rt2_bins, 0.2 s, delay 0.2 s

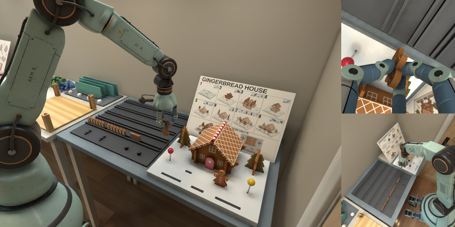R 368 -269 133, 3 0 -100, 99 -12 3, 4, tips 0 -13 146, 6 6 144, -6 6 144. Base. Camera -267 -554 573, 81 33 -49, 39 -92 1

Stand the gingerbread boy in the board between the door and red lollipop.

0 103 100 129 126 111 128 255 128 128 128 128 128 128 128 128 128 128 128 128
